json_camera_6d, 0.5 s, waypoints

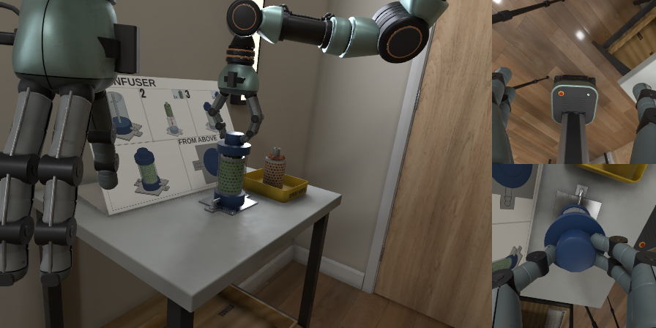R -26 -67 725, -9 96 27, 94 17 -30, 34, tips 0 -25 145, 12 25 146, -12 26 146. L -127 31 252, -9 96 26, -12 -27 95, 126, tips 0 75 145, 12 -74 147, -12 -74 147. Base. Camera 297, 9 -96 -27
{"right": {"position": [-0.026, -0.067, 0.725], "rotation": [0.329, -0.227, 0.917, 0.940, 0.169, -0.295], "gripper": 0.034, "thumb": [0.000, -0.025, 0.145], "index": [0.012, 0.025, 0.146], "middle": [-0.012, 0.026, 0.146]}, "left": {"position": [-0.127, 0.031, 0.252], "rotation": [-0.989, -0.056, -0.140, -0.120, -0.274, 0.954], "gripper": 0.126, "thumb": [0.000, 0.075, 0.145], "index": [0.012, -0.074, 0.147], "middle": [-0.012, -0.074, 0.147]}, "base": [0.000, 0.000, 0.000]}

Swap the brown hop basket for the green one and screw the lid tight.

{"right": {"position": [-0.026, -0.065, 0.725], "rotation": [0.980, 0.041, 0.195, 0.176, 0.278, -0.944], "gripper": 0.020, "thumb": [0.000, 0.001, 0.134], "index": [0.012, 0.005, 0.140], "middle": [-0.012, 0.005, 0.140]}, "left": {"position": [-0.127, 0.031, 0.253], "rotation": [-0.988, -0.057, -0.140, -0.120, -0.276, 0.954], "gripper": 0.126, "thumb": [0.000, 0.075, 0.145], "index": [0.012, -0.074, 0.147], "middle": [-0.012, -0.074, 0.147]}, "base": [0.000, 0.000, 0.000]}
